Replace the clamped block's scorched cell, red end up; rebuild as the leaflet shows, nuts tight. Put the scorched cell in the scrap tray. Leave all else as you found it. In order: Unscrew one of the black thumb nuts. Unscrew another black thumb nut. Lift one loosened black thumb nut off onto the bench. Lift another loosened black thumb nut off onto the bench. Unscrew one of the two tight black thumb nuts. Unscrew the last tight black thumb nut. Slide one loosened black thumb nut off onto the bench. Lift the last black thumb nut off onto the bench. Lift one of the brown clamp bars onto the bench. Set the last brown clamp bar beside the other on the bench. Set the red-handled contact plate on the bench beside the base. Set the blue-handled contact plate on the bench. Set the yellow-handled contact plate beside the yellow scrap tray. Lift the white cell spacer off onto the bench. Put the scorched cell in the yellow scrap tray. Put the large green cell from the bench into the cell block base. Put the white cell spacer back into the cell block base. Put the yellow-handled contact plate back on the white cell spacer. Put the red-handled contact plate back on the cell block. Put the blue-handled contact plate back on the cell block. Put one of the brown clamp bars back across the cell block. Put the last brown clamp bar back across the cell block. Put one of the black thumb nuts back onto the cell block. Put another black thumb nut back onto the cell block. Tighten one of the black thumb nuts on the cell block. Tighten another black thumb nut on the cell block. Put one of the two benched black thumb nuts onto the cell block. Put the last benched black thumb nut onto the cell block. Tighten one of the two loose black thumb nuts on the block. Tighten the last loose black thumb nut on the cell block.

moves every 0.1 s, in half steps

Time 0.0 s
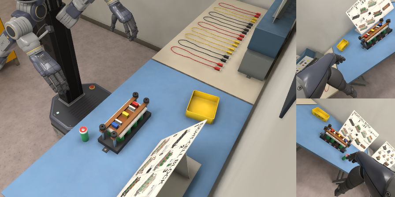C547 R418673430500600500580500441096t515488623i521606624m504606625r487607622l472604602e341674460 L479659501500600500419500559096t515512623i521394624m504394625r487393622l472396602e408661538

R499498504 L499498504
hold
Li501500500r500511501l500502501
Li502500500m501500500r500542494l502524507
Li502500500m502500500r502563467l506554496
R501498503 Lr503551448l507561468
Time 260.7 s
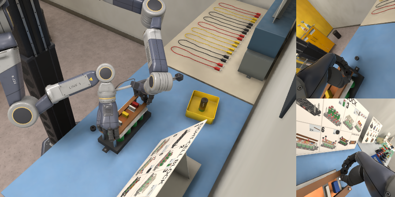C547 R480693383500600500511500401019t514529624i524564625m506563625r490543556l478542551e406664383 L510693428500600500547500412020t515471624i524436625m506438625r490457556l478458550e512616473

R497498503500484500500t500497500i500503500m500503500 L499498502500484500500t500503500i500496500m500496500
R497498503500452500500t500496500i500504500m500504500 L499498502500450500500t500503500i500495500m500495500e506506517
R497500503500414500500t500496500i500504500m500505500r500499502l500499501e418502480 L499500502501414498500t500503500m500494500r500501502l500501501
R496500500500394500500r500498506l501498505e402490465 L499498502501394498500r500502506l501502505
R497498501498388499500t501499500r500498504l500498504e409468447 L499498504498388499500r500502504l501503505
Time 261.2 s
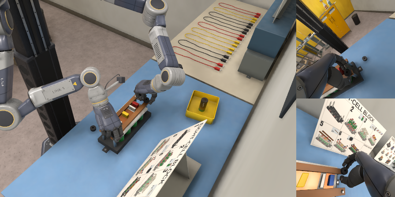C547 R479693383500600500564500423030t514524624i524569625m506569625r490542558l478541553e390664379 L510693428500600501588500452030t515475624i524430625m506431625r490458558l478459552e515619481

R497496501498388499500r500497504l501499506 L499498504498390499500r500503504l501502505
R498496499500392500500r500498504 L499498502500394500500r500501505l500500503e508524603
R501498498502400501500l501499504 L499500502499400502500l500500503
R503498499503408499500l500500502 L499498502498406499500e493520598
R502496501503412499500r500500502l500500501 L497498501498412499500r500500502l500500502e490510590
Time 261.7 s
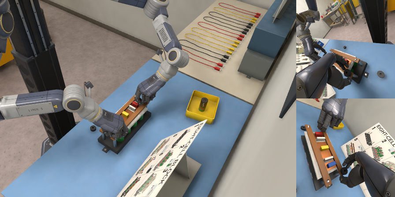C547 R480693383500600499599501511031t515524624i524569625m506570625r490539564l479539559e379644357 L510693428500600501588500547031t515476624i524430625m506430625r490460565l479461558e516625509

R500496500501414498500r500501501 L497498503498414499500r500500501
R501496503501418498500r500501501 L497500503500416500500e487498570
R501496503502420501500r500501501 L497498501500420500500
R499498502502422501500 L498498499501424498500
R499498502501424498500 L500498500500426500500e490498533
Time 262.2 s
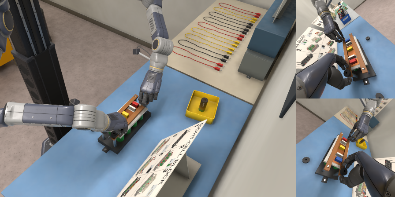C547 R480693383500600500563500578031t515524625i524569625m506570625r490540566l479539560e390633350 L510693428500600501530499595031t515476624i524430625m506430625r490460566l478461559e514623527

R497498501501426498500 L499498502498426499500e471542532
R497498501500426500500 L499498502498426499500e461566524
R499500502498422499500 L501498503500422500500
R499500502498418499500 L501500503500418500500
R498500499499410502500 L499502504501410498500
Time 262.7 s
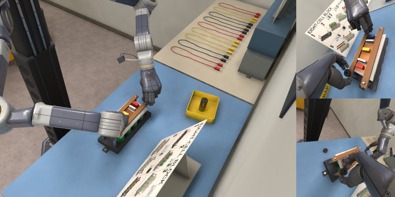C547 R480693383501600500494500600031t515524625i524569625m506570625r490540566l479539560e410630351 L510693428499600500459500591031t515476624i524430625m506430625r490460566l478461559e503639531

R498500499497400501500e602466530 L496502505501398498500
R498500499498392499500 L495502502503390499500
R498498499498388499500e590468544 L495502502503386499500e463564392
R497500501499386502500 L497504503503384499500
R498500499497386501500e562470540 L499502502503384499500e483520379
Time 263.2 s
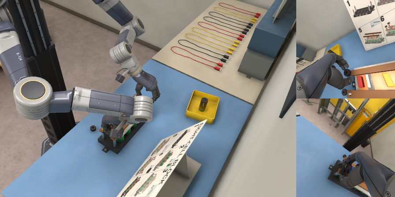C547 R480693383500600500412500547031t515524625i524569625m506570625r490540566l479539560e434622361 L510693428500600499401500513031t515476624i524430625m506430625r490460566l478461559e491659509

R498500499498416499500 L495502502504414500500
R498500499500464500500 L493500502504462500500
R497500503500492500500
hold
Rt500501500i500499500 Lm500501500
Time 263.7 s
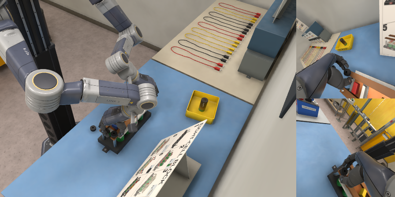C547 R479693383501600500401501511031t515524625i524569625m506570625r490540566l479539560e438619364 L510693429500600500403500474031t515476624i524430625m506430625r490460566l478461559e490660498

Rt500505500i500495500m500496500 L499500502t500496500i500504500m500505500
R497500501499502502500t500505500
Rt500505500i500495500m500496500 Lt500496500i500504500m500505500
Rt500500499i500495500m500495500 L499500502t500496500i500504500m500505500
Rt500500499i500495500 L499500502500502500500t500496500i500504500m500505500
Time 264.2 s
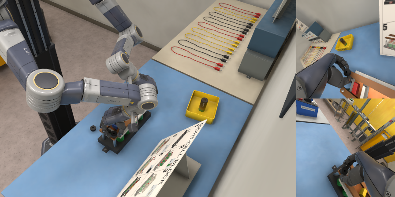C547 R480693383500600500401500512022t515527625i524563626m506565625r490540566l479539560e439619364 L510693429500600501403500474021t515472624i524435625m506436625r490460566l478461559e490660498

R497498501500502500500m500495500 Lt500501500i500504500m501500500
Rt500499500i500500499m500495500 Lt500497499i500501500m500501499
R499498502498502499500m500498500 L496500500500502500500t500491498i499503499m500504498r500500498l501500499
R499498502499532497500t501505499i499495499m500499499r500500499 L495500502500532500500t501487496i499505498m500507497r500500497l501500497
R500498500501578498500t501510498i499493499m500496498r500500497l500500497e469516480 L497500503499580502500t501491498i499505499m500506498e509496580
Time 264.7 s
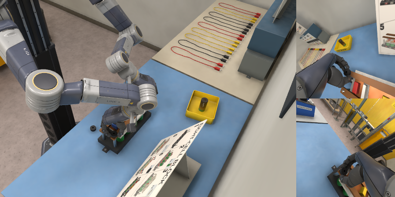C547 R479693383500600499402500522021t515526624i524562625m506562626r490540566l479539560e437620364 L510694429500600501401500485018t516470624i524436625m506437625r490460564l479461558e490660501

R497500501501606498500m500496498l501500497 L497498503499606502500t500492498i499505499r500500497l501500497e519480610
R499498502500614500500t500505499i499496499r500500497 L499498502498614499500t500491498r500500497
R499498502500614500500t501506499i499495499m499495498r500500497l501501498e419530459 L499498502500614500500t500490497i499506498m500507498l500500498e536442603
R499498502501612498500t501508498l500500498 L500496500499612502500t500488496i499507497m500507497r500500497l500500498
R499498502501602498500t501509498i499494498m499494498r500500497l500500498e403528468 L501498498499604502500l500500498
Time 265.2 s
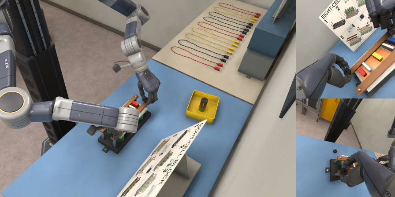C547 R479693383500600499471501596018t515528624i524560626m506562625r490540561l479540555e417627353 L510693429500600501438499578018t516469624i524436625m506437625r490460560l479460554e498648528

R499498502501592498500r500500497l500500498 L499496497499592502500i499507498r500499497l500499498
R499498502501584498500t501508498m500495498l500501498 L498494499499584502500i499506499l500499498
R499498502501578498500r500501497l500501498e424518493 L498496499497578501500
R497498501500576500500 L496496499497574501500t500488497r500499499l500499499
R497498501500576500500 L494496498499574502500
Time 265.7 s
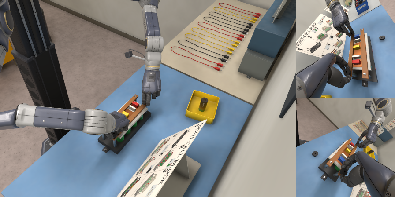C547 R480693383500600499548501588018t515528624i524559625m506562625r490541557l478541552e394633350 L510693429500600501512499599018t515469624i524436625m506437625r490459557l478459552e511627530

R497498501500578500500t501509498r499501499l500501499e442506502 L494496500499578502500
R498498499501578498500t501510498 L494496500499582502500i499506498r499499499l500499499
R498498499500578500500t502511497r500501499l500501499 L496498500500582500500
R498498499500580500500t502513497i498493498m500494497r500502499 L496498500498582499500
R496498500500582500500 L496498500499582502500e516490418
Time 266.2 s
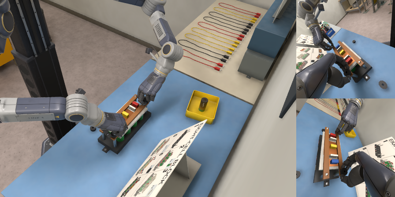C547 R480693383499600500595501532017t515528624i524560625m506562625r490542556l478542551e381636352 L510694428500600500577500564018t515470624i524437625m506438625r490458556l478458551e514628516

R496498500500584500500e486572550 L496496500500584500500
R496500500498592499500m500493497 L497496501500592500500
R493500502498602499500 L497498503500602500500e501476389
R493502502498610499500 L497498503501608498500
R494502504499614502500e579564579 L497498501501612498500e485472392
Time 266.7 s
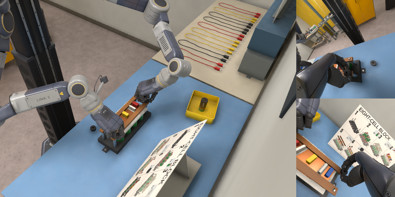C547 R480693383501600500583499445017t514529624i524560626m506563625r490543556l478542551e384659371 L510694428500600500598500479018t515470624i524437625m506438625r490458556l478458551e516623489

R494502504499614502500 L497498501501614498500
R495502502499612502500e609516545 L499498504501612498500e478474421
R497502503499594504500 L499498504501594498500
R496502505499552504500 L499498502501552498500
hold
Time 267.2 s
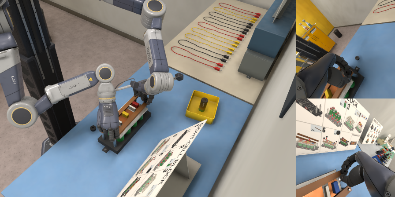C547 R480693383501600499512499401017t515529624i524560626m507563625r490543556l478542551e406664382 L510694428499600500548500412018t516470624i524437625m506438625r490458556l478458551e512617473

hold
Rt502510498m499494498 Lt500489497i499505499m500505499r500499500
Rt501504499i499497499m500497499 L499498502500498500500t500495499i500502500m500502500
R496500505501492503500t500499500i500501500m500501500 L499498502500494500500t500501500i500499500m500499500r500501500
R496500505501480503500t500498500i500502500m500502500 L499498504501482498500t500502500i500498500m500498499r500501500
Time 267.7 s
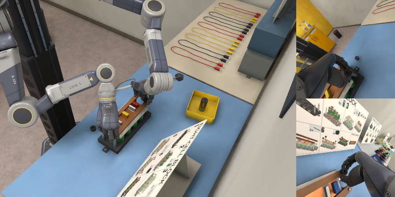C547 R480693383500600499513499401019t515528624i524561626m506564626r490543556l478542551e406663382 L510694428499600500549500413020t516471624i524436626m506437626r490458556l478458551e512617473

R494502504500446500500t500497500i500502500m500503500e449502483 L499498504501446498500t500503500i500497500m500497499
R496502505500410500500t499496500i500503500m500504500 L497498501500410500500t500504500i500496500m500496500e512516541
R497498503500392500500t500495500i499508499m500505500r500498504l501498502e403484457 L497498501500394500500t500504500m500495500r500501502l500502503
R497498501500386500500t500498500i499507499r500499503l500499503 L499498502498388499500i500497500r500501506l500501503
R498498499500388500500i499505499r500498507l501498506e428440424 L499498502498390499500t500501500r500500505l501503504e515526602
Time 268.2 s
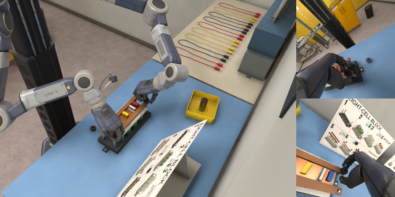C547 R479693383500600499580500441031t515523624i524570625m506569626r490542558l478541553e385660373 L510693428500600501597500474030t515476624i524431625m506431625r490459559l478459553e515622488

R501496498502392501500i500501500r500500504l500500504 L499498504500394500500m500499500r500500503l501501505
R501496498502400501500i500499500r500500504l500500502 L499500502500400500500r500500502l500500503e498524604
R501496498502408501500r500500502l500500502 L497500501498406499500r500500502l500500503
R500496500503412499500i500499500r500500502 L497498501498412499500r500500502l501501502e485516591
R502496501501414498500 L497498501498414499500r500500502l501501502
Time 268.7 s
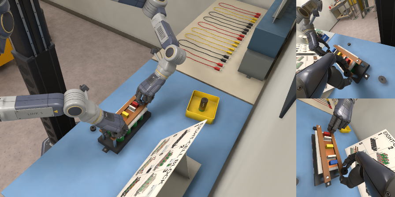C547 R479693383499600499596501529031t515524624i523570625m506570626r490541564l478540558e381636352 L510693428500600501578499562031t515476624i524430626m506431625r490459563l478461558e515628514

R502496501501418498500r500499501l500500501 L497498503498416499500r500500502e484500571
R501498503503420499500r500499501 L497498501498418499500r500500502
R499498502503420499500 L499498502500420500500
R499498502501420498500r500500501l501499501 L497498501499424502500e480518535
R499498502500422500500r500500501 L500498500500424500500e460560528
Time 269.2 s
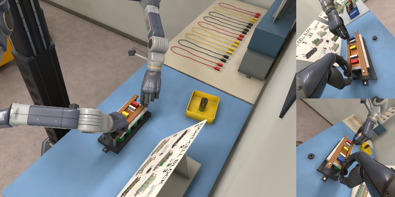C547 R479693383500600500548500587031t515524624i523570625m506570626r490540565l478540559e394631349 L510693428500600501513499599031t515476624i524430626m506431625r490460566l479461559e510628530

R499498502500422500500 L500498500500422500500
R497498501500418500500 L501498503501418498500
R498500499500414500500 L500502504501412498500
R498500499498404499500e602470525 L499502504501402498500
R497500501497394501500 L496502505501394498500
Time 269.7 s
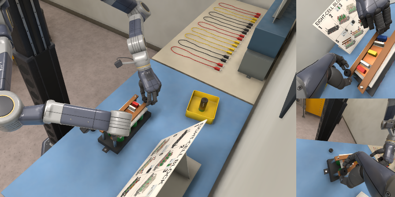C547 R479693383500600500469500595031t515524624i523570625m506570626r490540566l479539560e417626353 L510693428499600500437500578031t515476624i524430626m506431625r490460566l479461559e496650528

R500500500497390501500e601466544 L494502504501388498500
R500500500500388500500 L495502502503386499500
R498500499500386500500 L497504501504384500500e485524379
R496500500499394502500 L497504501504392500500
R498500499497434501500 L496500500503434499500
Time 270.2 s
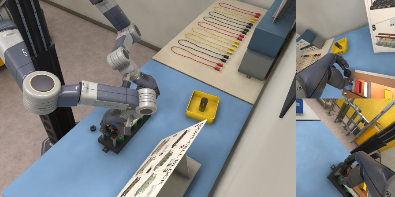C547 R480693383500600500402500521031t515524624i523570625m506570626r490540566l479539560e438619364 L510693429500600499401500484031t515476624i524430626m506431625r490460566l479461559e487662501

R497500501 L495500502502476501500
hold
R497498501500500500500
hold
hold
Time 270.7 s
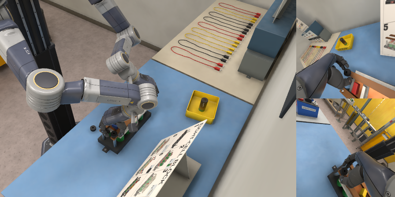C547 R479693383500600500401500511031t515524624i523570625m506570626r490540566l479539560e439619365 L510694429500600500404500474031t515476624i524430626m506431625r490460566l479461559e487661498

Rt500503500i500496500m500495500 L498500499501502498500t500495500i500505500m500503500
R497500501501502498500t500504500m500494500 Lm500504500
Rt500504500i500496500m500494500 L497498501t500495500i500506500m500504500
Rt500504500i500495500m500494499 Lt500495500i499506500m500504500
Rm500494499 L497498501500502500500i500506500m500504501
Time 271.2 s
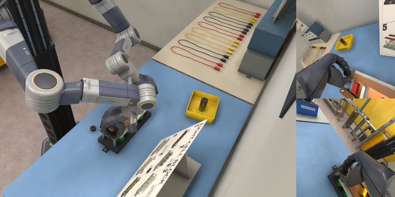C547 R479694383500600500401500512021t515528624i524564625m506563626r490540566l479539560e438619364 L510694428500600500403500475021t516471625i524437626m506435625r490460566l479461559e487661497

Rt500499500i500495500m500499500 Lt499500500i500501500m500504501
R499498502500502500500t500501500i500499500m500499500 Lt500496498i499504498m500501499
R499498502500510500500t501507498i500498499m500497498r500500499l500500499e502496501 L496500500500510500500t500490497i498506498m500503498r500500498l500499498
R499498502500550500500t501511497i499496498m500494497r500500497l500500497e486506491 L496500500500550500500t501488497r500500497l501500497e506500547
R497498501500594500500t501510498l501500497 L497498503500592500500i499507498m500504498l501500497
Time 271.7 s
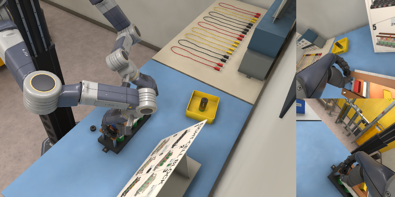C547 R480694383500600500407500538018t515529624i524563625m506562625r490540564l479539558e437619363 L510694428500600500400500501019t515470624i523437626m506436625r490460563l479461557e488662502

R497498501500612500500t501509498i499494498m500494498r500500497e441526463 L499498504502612501500m500505498r500500497l501500498e512484611
R497498501501612498500r500500497l501501497 L499498504502614501500t500488497i499508498r500500497l500500498e528460609
R497498501501612498500t502510497 L499498502499614502500t500487496m499506498l500500498
R497498501500610500500t502512497i499494499m499494498r500500497l500500498e403530464 L502496501499610502500r500500497l500500498e559420577
R497496501502600501500t502513496i499493498m499493497r500500497l500500498 L502496501499600502500t501487496i499508497l500499498
